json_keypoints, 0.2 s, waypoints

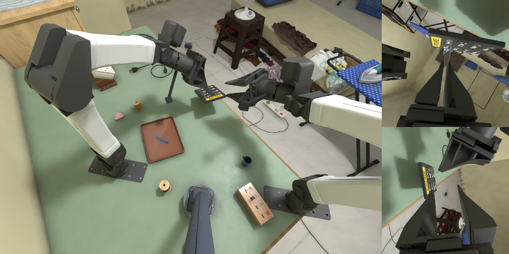R 337 -36 172, 49 78 -39, 32 26 91, 42. L 381 49 125, 23 -82 -53, 80 47 -37, 7. Camera -85 11 595, 51 10 -85, 19 -98 0
{"right": {"points": [277.7, -129.6, 219.2, 327.1, -44.5, 143.8, 346.8, -28.4, 200.4]}, "left": {"points": [353.7, 147.3, 188.4, 392.2, 55.7, 119.8, 370.6, 43.1, 129.8]}}

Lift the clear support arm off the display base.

{"right": {"points": [277.6, -129.7, 219.0, 327.1, -44.6, 143.6, 346.8, -28.5, 200.2]}, "left": {"points": [352.1, 142.1, 192.2, 384.7, 47.6, 125.1, 369.2, 38.3, 133.6]}}
